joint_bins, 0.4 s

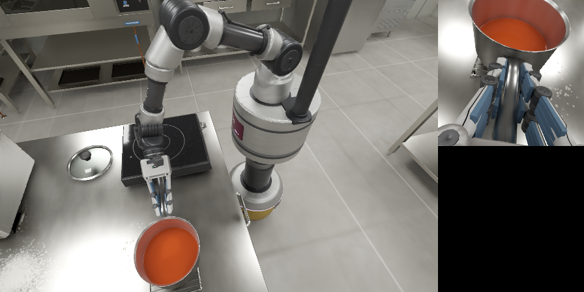R joints -13 59 99 -93 -54 -153, 495 318 947, 0 82 -57, 100 0 0, 20. Torso joints 145. Camera 397 643 1604, -15 -62 -77, -97 24 0

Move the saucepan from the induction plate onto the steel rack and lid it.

126 127 127 125 134 132 130 128
